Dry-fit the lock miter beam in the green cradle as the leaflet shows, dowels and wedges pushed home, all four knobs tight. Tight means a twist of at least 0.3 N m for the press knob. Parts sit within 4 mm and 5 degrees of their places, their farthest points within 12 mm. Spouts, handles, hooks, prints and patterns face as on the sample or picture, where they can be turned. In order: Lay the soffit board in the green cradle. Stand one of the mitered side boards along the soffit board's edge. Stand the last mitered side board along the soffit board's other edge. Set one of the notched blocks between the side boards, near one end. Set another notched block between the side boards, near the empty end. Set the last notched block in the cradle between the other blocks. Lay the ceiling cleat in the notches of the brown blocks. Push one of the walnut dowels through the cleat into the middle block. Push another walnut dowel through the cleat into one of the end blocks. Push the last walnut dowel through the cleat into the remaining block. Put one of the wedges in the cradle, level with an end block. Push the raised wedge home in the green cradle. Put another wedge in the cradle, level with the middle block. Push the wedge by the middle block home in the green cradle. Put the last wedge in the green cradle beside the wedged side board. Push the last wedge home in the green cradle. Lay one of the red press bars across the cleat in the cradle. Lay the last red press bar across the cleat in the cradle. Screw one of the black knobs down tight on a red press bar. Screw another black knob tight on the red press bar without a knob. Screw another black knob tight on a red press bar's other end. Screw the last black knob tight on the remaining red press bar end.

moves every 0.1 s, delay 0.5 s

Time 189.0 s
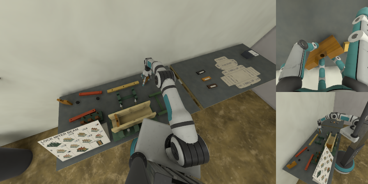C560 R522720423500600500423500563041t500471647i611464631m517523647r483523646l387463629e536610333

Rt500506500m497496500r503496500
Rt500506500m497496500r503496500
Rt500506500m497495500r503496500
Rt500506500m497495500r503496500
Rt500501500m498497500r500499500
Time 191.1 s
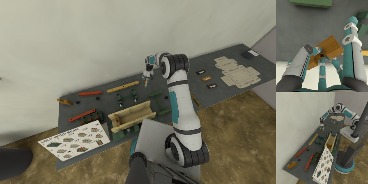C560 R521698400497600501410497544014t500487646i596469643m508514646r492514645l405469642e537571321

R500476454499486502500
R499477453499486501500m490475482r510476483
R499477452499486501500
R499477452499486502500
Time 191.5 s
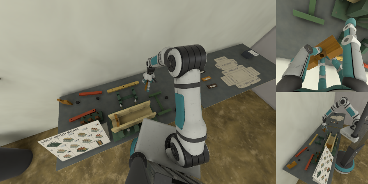C560 R520687381495600501403495524014t500487646i595469643m508514646r492514646l411471645e538554307

R499479452499486502500
R499481451498486502500
R499483450498486501500r509475483
R499487450499486501500
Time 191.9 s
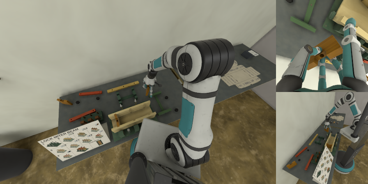C560 R519678361493600499400493503014t500487646i595469643m508514646r492514645l411471645e540542292

R499493450499487502500m491475483
R499506457498490502500
R500517467498493501500
R500521481499496500500
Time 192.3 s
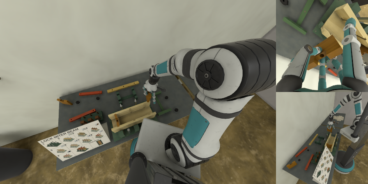C560 R519670340491599496402490483014t500487646i595469643m508514646r492514645l411471645e543533275

R501517493
R501509499
Rm492475483r508475484
R501499499
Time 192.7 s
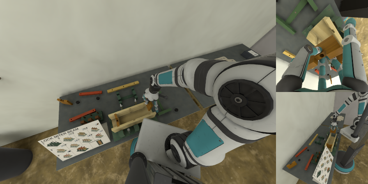C560 R518672323490599493406488468014t500487646i595469643m508514646r492514645l411471645e544530266

hold
hold
R500501499501500499500
R500504498
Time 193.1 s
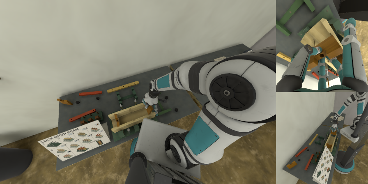C560 R518677321490599493406488467014t500487646i595469643m508514646r492514645l411471645e543531269

R501505498501500499500
R501504499
R501503499m493475484r507475484
R501502499
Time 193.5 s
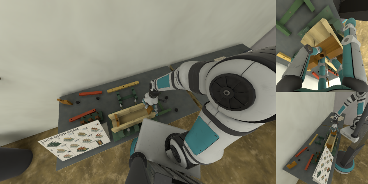C560 R518677321491599493406489467014t500487646i595469643m508513646r492513646l411471645e543531269

R501501500
R502500502
hold
R502499501
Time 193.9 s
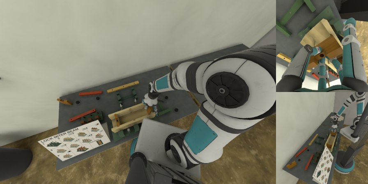C560 R518679320492599494406490467014t500487646i595469643m508513646r492513646l411471645e542532271

R502500500m494475484r506475485
R501500500500499500500
R501501499501498499500
R500501499502497497500
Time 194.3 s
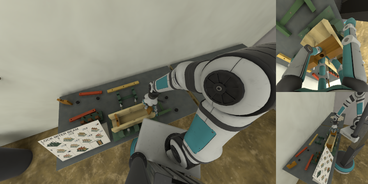C560 R518680321491599494406490467014t500487646i595469643m508513646r492513645l411471645e542532272

R499502497502498496500
R498502496503500496500
R498503496503500496500t500530477r505475485
R498503496503500497500
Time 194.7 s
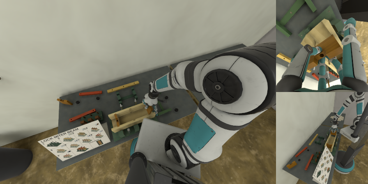C560 R518680321492600494407491465014t500486646i595469643m509513646r492513646l411471645e541532272

R499504497503500497500
R499504497503500497500
R499503497
R500501498m495475485r504475485
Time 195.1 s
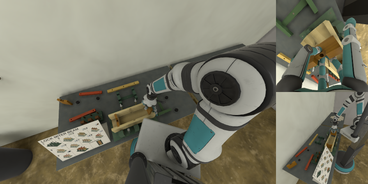C560 R518682321498600498407497464014t500486646i595469643m509513646r492513646l411471645e540532272

hold
hold
hold
hold
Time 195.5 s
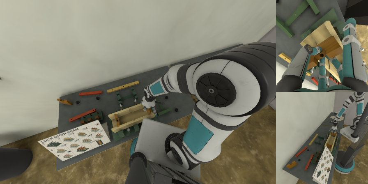C560 R517684320502600501407502464014t500486646i595469643m509513646r492513646l411471645e538533272

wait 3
R500505499501500499500
R500511499m496475485r503475486
R500516499500500499500
R501518499
R501519499
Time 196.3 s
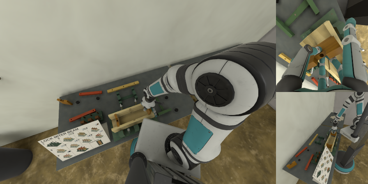C560 R517684320502600501407502464014t500486646i595469643m509513646r491513646l411471645e538533273

R501519499
R501519499
R501519499
R501517499
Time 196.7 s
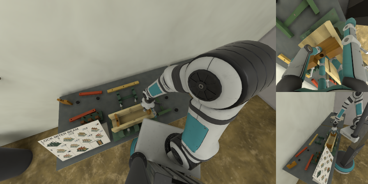C560 R517690320503600502407504464014t500486646i595469643m509513646r491513646l411471645e534536279

R501514499m497475485
R501511499
R501508499
hold
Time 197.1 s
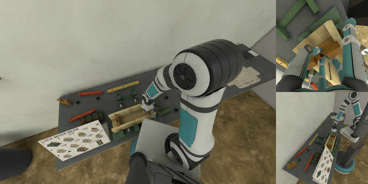C560 R517699320503600502407504464014t500486646i595469643m509513646r491513646l411471645e530540287

R501502499
hold
Rt500530476m498475486r502475486
hold
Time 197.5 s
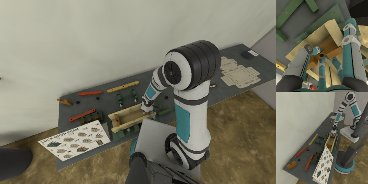C560 R517704320503600502407504464014t500486646i595469643m509513646r491513646l411471645e528544292

R501501499
R501500499t500524484m495482490r505482490
Rt500509495i501500499m499493497r501493497
R501500499t500499500i501500500m500501500r499500500
Rm501500500r499500500
Rm501500500r499500500
Rt500500499m501500500r499500500
Rt500496500i503499498m503502500r497502500l496499498
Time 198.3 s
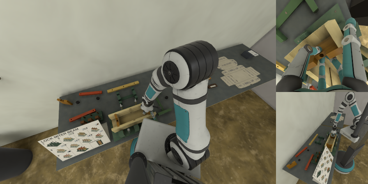C560 R517704320503600502407504464015t500486646i595469643m509513646r492513646l411471645e528544292

Rt500492500i508497495m506506500r494506500l489497494
Rt500489500i509497493m508509500r492509500l484495491
Rt500493500i508497494m506506501r495506501l485495490
Rt500497500i510497492m502502501r498502501l487496490
Ri510497491l491497493
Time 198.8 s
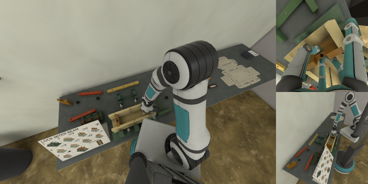C560 R517704320503600502407504464019t500483646i595469643m509515646r491515646l411471645e528544292

R500497499i507498494r501499500l494498495
R500489499l497499497
R501479499i504499496
R501466499l497499497
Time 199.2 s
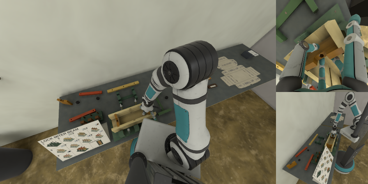C560 R517704320503600502407504464038t500473647i602467639m516522646r484522646l396466636e528544292

R501456499l496499496
R501450499i502499498l496499496
R501449498l496499496
R500452499
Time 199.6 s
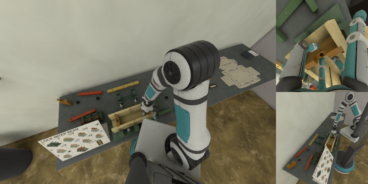C560 R517701320503600502407504464037t500473647i608465634m515521647r485521647l390464632e530541288

R500457499l496498496
R501468500
R501479500
R501490500
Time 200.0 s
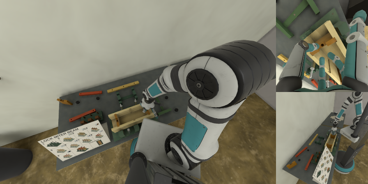C560 R517680320503600502407504464037t500474647i607465634m515521647r485521647l390465632e539531269

hold
hold
hold
hold
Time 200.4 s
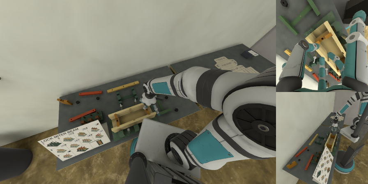C560 R516666320503600502407504464037t500474647i607465634m515521647r485521647l388464630e546529256

B500502501
B499506505
B498512512
R499499499 B497519518
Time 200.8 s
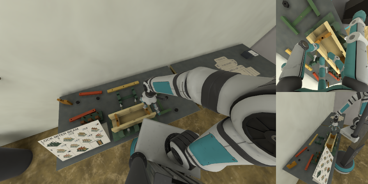C560 R516665320503600502407504464037t500474647i607465634m515521647r485521647l388463630e546529255

B497526524
B496532529
B495538535
B493543539
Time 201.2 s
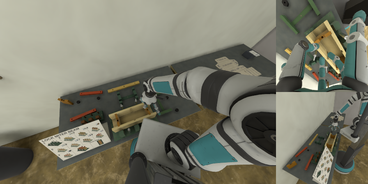C560 R516665320503600502407503464037t500473647i607465634m515521647r485521647l388463630e546529255

B492546543
B492550547
B492553550
B491555552
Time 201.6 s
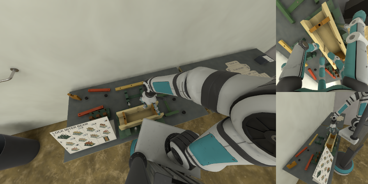C560 R516665320503600502407503464037t500473647i607465634m515521647r485521647l388463630e545529255

B490556553
B490557553
B491557553
B491556552
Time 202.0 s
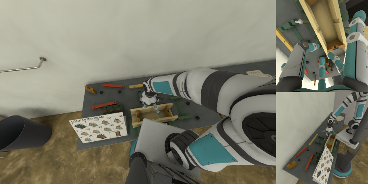C560 R516665320503600502407504464037t500474647i607465634m515521647r485521647l388463630e545529255

B491554551
B491552548
B492548545
B493544542
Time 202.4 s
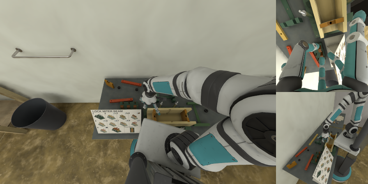C560 R516665320503600502407504464037t500474647i607465634m515521647r485521647l388463630e546529255

B494539538
B495535532
B496529527
B497523521
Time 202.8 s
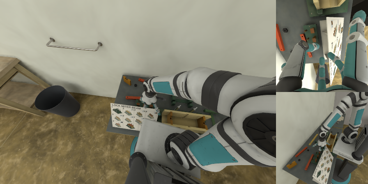C560 R517665319503600502407504464037t500474647i607465634m515521647r485521647l388463630e546528255

B498516515
B499510509
hold
hold
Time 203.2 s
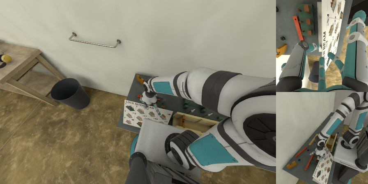C560 R517665319503600502407504464037t500474647i607465634m515521647r485521647l388463630e547528255

hold
hold
hold
R501502509t500498500m501502500r499502500
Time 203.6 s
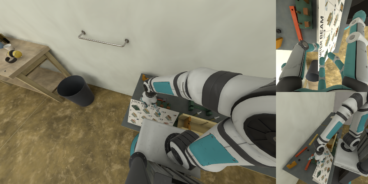C560 R517665319503600502407504464037t500474647i607465634m515521647r485521647l388463630e547528255

R502505520500499500500r498502500
R503510533500498500500t500498500
R503513543500497500500
R503515550500496501500m501501500
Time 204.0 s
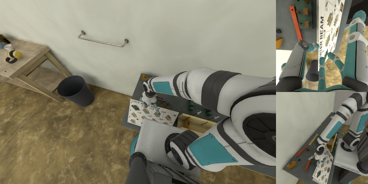C560 R516665320503600502407504464037t500474647i607465634m515521647r485521647l388463630e546529255

R503515553500494501500
R504515554500494500500
R503515554501494500500
R503516554501494501500
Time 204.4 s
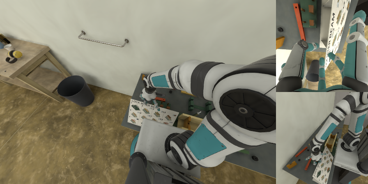C560 R517670335503600501408503460041t500471647i607465634m516523647r483523647l388463630e541531268

R503516554501494501500
R503516554501495500500
R503516554501495500500
R503516554500494501500
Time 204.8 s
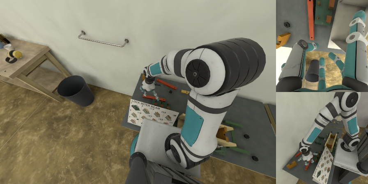C560 R518676356502600501412502453042t500471647i607465634m517523647r483523647l388463630e538539288

R502517553500494501500
R503519553501494501500
R503520552501495500500
R502521550501495500500
